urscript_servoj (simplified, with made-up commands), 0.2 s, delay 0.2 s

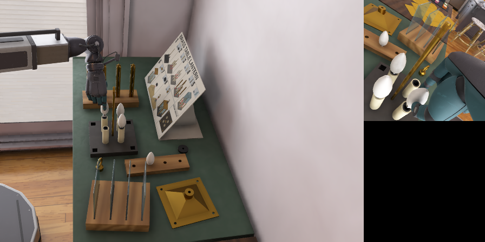R joints -8 85 93 -37 -93 116, 628 -39 949, 14 -4 -99, -26 -97 1, 6, tips 15 27 122, 16 64 123, 7 33 70, -8 29 64, -17 31 57. Torso joints 697. Base. Camera 348 -1104 1906, 38 63 -67, 91 -39 15
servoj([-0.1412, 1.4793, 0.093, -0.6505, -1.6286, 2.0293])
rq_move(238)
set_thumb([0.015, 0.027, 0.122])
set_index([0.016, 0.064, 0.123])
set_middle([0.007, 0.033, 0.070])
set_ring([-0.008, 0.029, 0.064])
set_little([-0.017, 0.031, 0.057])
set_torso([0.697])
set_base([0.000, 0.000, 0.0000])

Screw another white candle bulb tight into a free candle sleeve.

servoj([-0.1409, 1.4760, 0.094, -0.6482, -1.6253, 2.0295])
rq_move(255)
set_thumb([0.016, 0.040, 0.119])
set_index([0.017, 0.054, 0.120])
set_ring([-0.008, 0.029, 0.063])
set_little([-0.016, 0.031, 0.058])
